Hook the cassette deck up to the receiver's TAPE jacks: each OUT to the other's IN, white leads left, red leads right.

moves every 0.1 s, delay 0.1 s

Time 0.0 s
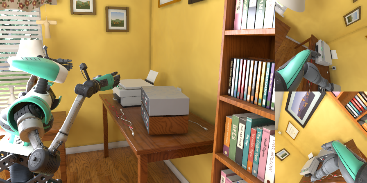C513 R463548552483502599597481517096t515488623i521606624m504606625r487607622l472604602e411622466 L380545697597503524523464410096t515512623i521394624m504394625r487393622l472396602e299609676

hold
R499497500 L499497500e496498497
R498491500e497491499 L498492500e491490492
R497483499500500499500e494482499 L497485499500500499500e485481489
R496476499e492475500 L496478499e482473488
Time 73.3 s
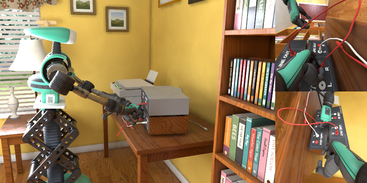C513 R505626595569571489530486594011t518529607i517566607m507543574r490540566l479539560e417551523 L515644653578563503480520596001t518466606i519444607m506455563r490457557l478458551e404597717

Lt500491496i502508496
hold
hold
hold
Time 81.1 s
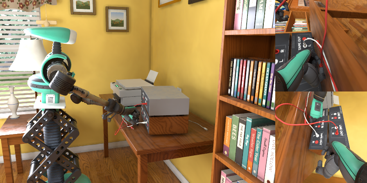C513 R505626595569571489530486594011t518529607i517566607m507543574r490540566l479539560e417552523 L503657662566564539449500586001t518466606i518443608m507456570r490460562l479460556e388612705

L500497500499501500500m500500497r500500497l500500498
L499494500499503501500t500497499i501505498m500500497l500500498
L499489500498505502500
L499484499497506502500m500500497r499499498l500499499
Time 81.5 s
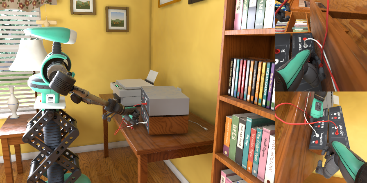C513 R505626595569571489530486594011t518529607i517566607m507543574r490540566l479539560e417552523 L503655662566566536452501588001t518466606i519443608m507456566r491460559l479460553e389611708

L499483498496508502500t500496498m500499498l500499499
L499483498495511503500
L499483497494514504500i501506497m500499499r500499499l500499499
L501482496493514502500t500495498l500499499
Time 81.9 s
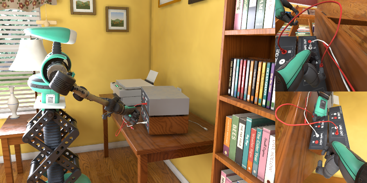C513 R505626595569571489530486594011t518529607i517566607m507543574r490540566l479539560e417552523 L502648660568570522465505594002t518466606i519443608m507455564r490459557l478459552e393606718

L502479492494510496500t501494497i502507496r500499499
L504478489495506491500t501493497i502508496r500499499
L506482488495507491500t501494497i501507496m500500499
L508487491495509494500t500497499i499504498r500499499
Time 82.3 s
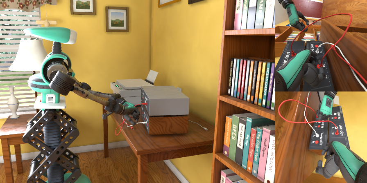C513 R505626595569571489530486594011t518529607i517566607m507543574r490540566l479539560e417552523 L504641656574566510476513596002t518466606i520444608m507455563r490458557l478458551e396602723

L510492494495509496500t500496498i500505497r500499499
L510496498496507498500
L508499501497505499500
L505499501m500500501
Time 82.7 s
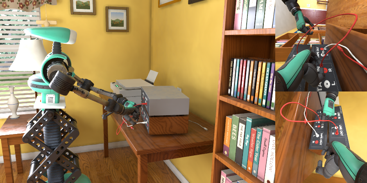C513 R506626595569571489530486594011t518529607i517566607m507543574r490540566l479539560e417552523 L508638654578563496488520597002t518466606i519443608m507455562r490457556l478458551e404592728

hold
Lr500500501
L500499499500501500500
hold
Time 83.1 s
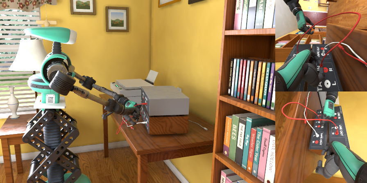C513 R505626595569571489530486594011t518529607i517566607m507543574r490540566l479539560e417552523 L508638654578563495489521597002t518466606i519443608m507455563r490458556l478458551e405589729

hold
hold
hold
L500502500500499500500
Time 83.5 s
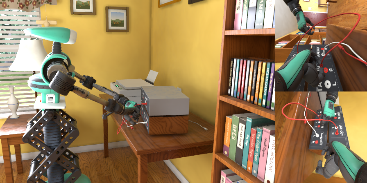C513 R505626595569571489530486594011t518529607i517566607m507543574r490540566l479539560e417552523 L508638654578563495490521597002t518466606i519443608m507455563r490457557l478458551e406589729

L501505499500499499500t501497498
L503511498500498498500
L504513498500498497500i501504498
L505512498500498498500t500497498
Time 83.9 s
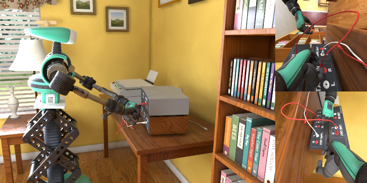C513 R505626595569571489530486594011t518529607i517566607m507543574r490540566l479539560e417552523 L509641653579561497488521597002t518466606i519443608m507455563r490457557l478458551e405591726

L506507499500498498500
L506503500
L504501501
L503499500
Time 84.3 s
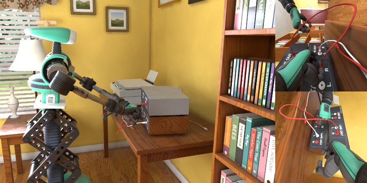C513 R505626595569571489530486594011t518529607i517566607m507543574r490540566l479539560e417552523 L512644653580559498487521597002t518466606i519443608m507455563r490457557l478458551e407591724

L503499500
L503499500
L504499501
hold
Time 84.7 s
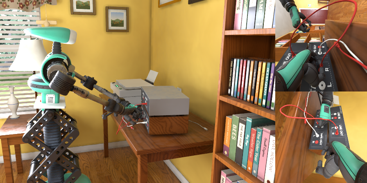C513 R505626595569571489530486594011t518529607i517566607m507543574r490540566l479539560e417552523 L513644653580559498487521597002t518466606i519443608m507455563r490457557l478458551e409588724

Lm500501501
Lt500496498i501506497
Lt500495498m500500499
L501500501t500494497i501507496r499499499
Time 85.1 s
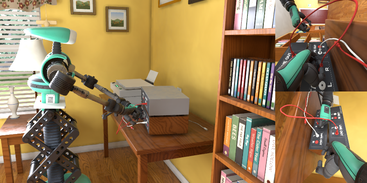C513 R505626595569571489530486594011t518529607i517566607m507543574r490540566l479539560e417552523 L513644653580559498487521597001t518466606i519443608m507456564r490457557l478458551e410587724

Lt500493497i501508496
Li501509495
hold
L500500499500501500500t501490495i502511494
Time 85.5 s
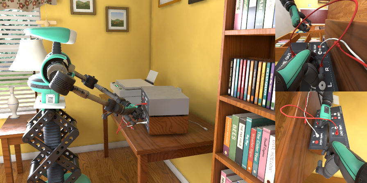C513 R505626595569571489530486594011t518529607i517566607m507543574r490540566l479539560e417552523 L513644653580559498487521597002t518466606i518443608m507455563r489457556l478458551e410587724

L499499492499503501500t502483490i504517488m500500501r500501501
L500499497500505501500t502480488i504519486r500501500e528452497
L502498503t501482489i504518487m499500500r500500499
L504498505500502501500t501479487i505519486m500500499r500499499
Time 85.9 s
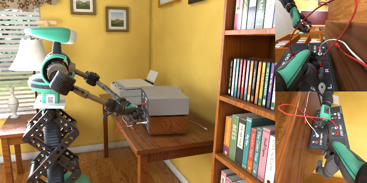C513 R505626595569571489530486594011t518529607i517566607m507543574r490540566l479539560e417552523 L513644653580560494491521597001t519466606i519444608m507455563r490458556l478458551e418574724

L506499503t501477485i504521485
L508498503
L509499503
L510499503
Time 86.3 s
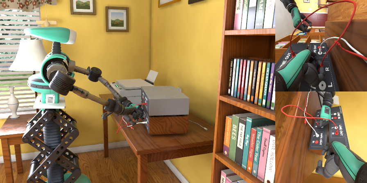C513 R505626595570571489530486594011t518529607i517566607m507543574r490540566l479539560e417552523 L515644654579560494492521597001t519466606i519444608m507455563r490457556l478458551e420570721

L512499503
L513499503
hold
hold
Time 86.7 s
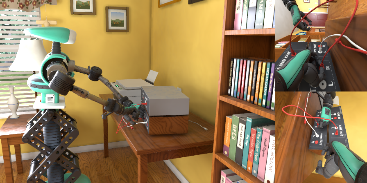C513 R505626595570571489530486594011t518529607i517566607m507543574r490540566l479539560e417552523 L516643654579561493492521597001t519466606i519444608m507455563r490457556l478458551e421569719

L506500502
L503500501
L501500500
L499500500
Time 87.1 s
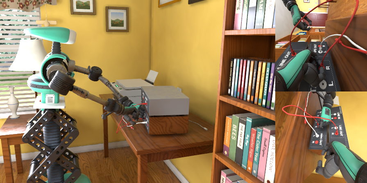C513 R505626595570571489530486594011t518529607i517566607m507543574r490540566l479539560e417552523 L516643654579560494491521597001t520466606i519444608m507455563r490457556l478458551e420570720

L499500499
hold
hold
Lt501481487i504519486l500500499
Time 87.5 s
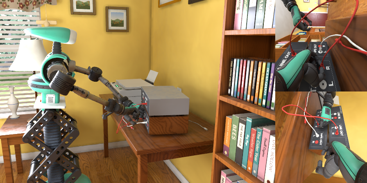C513 R505626595569571489530486594011t518529607i517566607m507543574r490540566l479539560e417552523 L516643654579560494491521597001t519466607i519444609m507454562r490456555l478458550e420570721

Lt501485490i503515489m500499499r500499499l500499499
Lt500489494i502511493l500499499
Lt500490494
hold
Rt500498499i500502500 Lt500491495i502509494l500501500
Rt500497499 Lt500496498i501504498
Lt500501500i500499500l500499500
Ll500499500
Lt500502500i499498500
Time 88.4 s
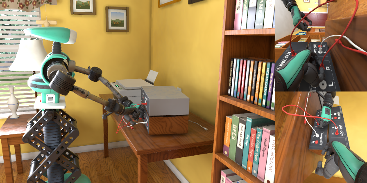C513 R505626595569571489530486594014t518526606i517568607m507543574r490540566l479539560e417552523 L516643654579560494491521597004t519467607i518443609m507454562r490456555l477457550e420570721

Lt500502500i499497500
Lt500505500i499494500m500501501r500501501l501501501
Lt499507500i499493499m500502506r500503505l501501503
Lt499504500m500502507r500504505l501502504
Lt499499500m499501509r500501505l501502506
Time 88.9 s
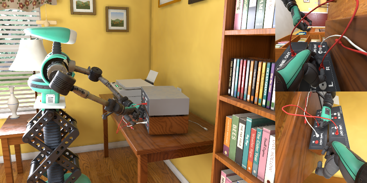C513 R505626595569571489530486594014t518526606i517568607m507543574r490540566l479539560e417552523 L516643654579560494491521597012t518473606i518436608m507456565r490458558l478458552e420570721

Lr500500503l500501503
Lm500500505r500500502l501502503
Lr500500502l501501503
L499498500r500500502
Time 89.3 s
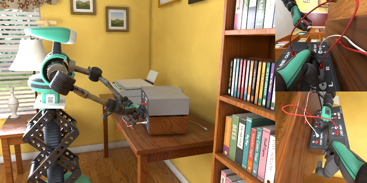C513 R505626595569571489530486594014t518526606i517568607m507543574r490540566l479539560e417552523 L516643654579560494491521597011t518471606i517434608m506457573r490459562l478461557e420570721

L498496501r500500502
L497494502r500500502l500500501
L495491502
R500500502500499499500 L493489503e489509517
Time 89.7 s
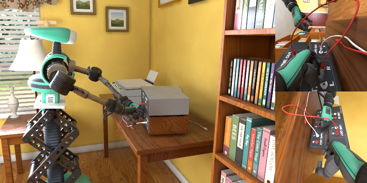C513 R505626595569571489530486594014t518526606i517568607m507543574r490540566l479539560e417552523 L515642654579560494491521597010t518471606i517434608m507457574r490459565l479461559e419570724

R500500505501498499500 L491487506500499500500e482519521
R500500509502497498500 L489487510500497501500
R500500513502496497500 L488488515500496501500
R500502516503494495500 L488492522501495502500
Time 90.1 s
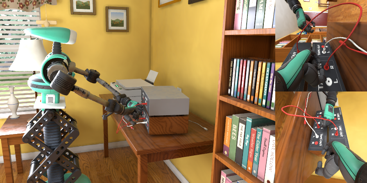C513 R506626597571570492527483595014t518526606i517568607m507543574r490540566l479539560e420551524 L511637656579562496489521597010t518471606i517434608m507457574r490459565l479461559e408584732

R501502519505492493500 L488492526501494502500
R502503522508491491500e515504509 L486494529501492503500
R501503525510490489500e516508510 L484494531500490503500
R500503529510488489500e519512513 L484492531500489504500
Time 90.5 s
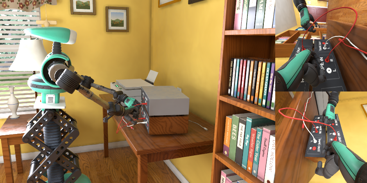C513 R507628607580560508512472595015t518526606i517568607m507543574r490540566l479539560e426552527 L505634669576565506476519595010t518471606i517434608m507457574r490459565l479461559e395593737

R500502536509486490500e523510516 L485489529501489504500
R503506541504485495500e528510521 L486492526501489504500
R508509544497486500500e529508524 L488492523501490503500
R514512538492490504500e528503525 L489492520501491503500
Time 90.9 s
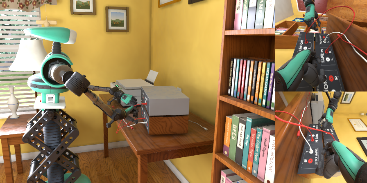C513 R508629624580553527491467594015t518526606i517568607m507543574r490540566l479539560e437556535 L499630681571568518461517591010t518471606i517434608m507457574r490459565l479461559e386597739

R517515526489496506500 L490493517500493503500
R518516516490499506500 L492495514500494503500
R515517510493500504500 L494495511501495502500
R512515507 L495497507501497501500
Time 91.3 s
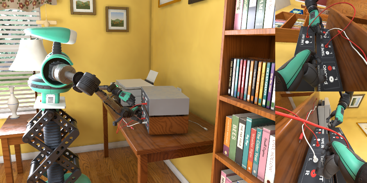C513 R515635632575561523489477597015t518526606i517568607m507543574r490540566l479539560e446557544 L496628687567571524453515587010t518471606i517434608m507457574r490459565l479461559e382598741

R508512503 L497498505500498501500
R504506502 L498498503
L499499501500499500500
R500500500
